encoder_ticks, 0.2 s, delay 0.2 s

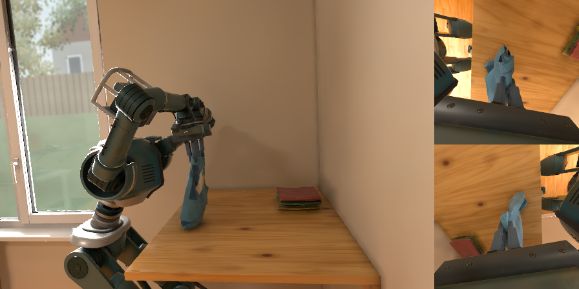R joints 142 28 -99 115 -47 81 -7, 302 -43 275, 10 9 -99, -99 1 -10, 6. L joints 121 37 -77 121 122 -98 1, 302 93 269, 10 -9 -99, 100 2 10, 7. Torso joints 266. Base. Camera 579 -1209 451, -16 98 -11, 99 15 -6
3667,2367,919,3361,1516,2968,1963,6,3420,2473,1177,3422,3441,934,2058,7,266,0,0,2048

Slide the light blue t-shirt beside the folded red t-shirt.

3587,2355,873,3322,1462,2945,1917,6,3342,2475,1135,3382,3372,951,1988,5,266,0,0,2048
